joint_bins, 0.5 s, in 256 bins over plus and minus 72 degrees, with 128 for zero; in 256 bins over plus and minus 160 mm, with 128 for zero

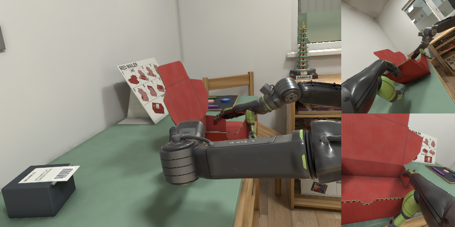R joints -4 12 -23 111 -22 -55 69, 470 -141 802, 40 27 -88, 84 -49 24, 96, tips 15 -37 105, 21 129 107, 4 131 108, -13 131 105, -31 124 85. L joints 32 36 -31 62 -52 72 84, 509 174 865, 14 -68 -72, -16 70 -70, 39, tips 15 -20 124, 24 -74 125, 6 -74 125, -10 -41 66, -21 -39 59. Torso joints 451. Base. Camera 327 802 1132, 35 -90 -25, -94 -34 -10

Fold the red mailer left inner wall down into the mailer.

128 128 128 128 128 128 128 255 128 128 128 128 129 128 128 127 129 128 128 128 128 128 128 139 122 122 116 127 142 127 228 128 146 128 128 111 128 128 107 127 128 128 128 128 128 128 128 128 128 128
